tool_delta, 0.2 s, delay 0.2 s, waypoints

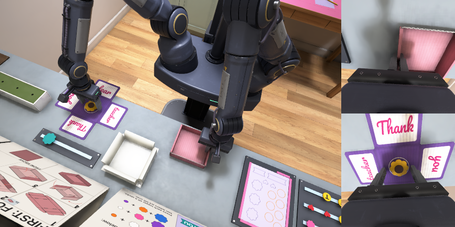R -273 719 460, 0 100 -1, -93 0 37, 70. L 214 726 275, 0 100 0, -94 0 35, 6. Base. Camera 745, 7 86 51, 100 -9 0

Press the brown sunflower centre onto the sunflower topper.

R500462498500500500500 L500500501500500500494 B500500500
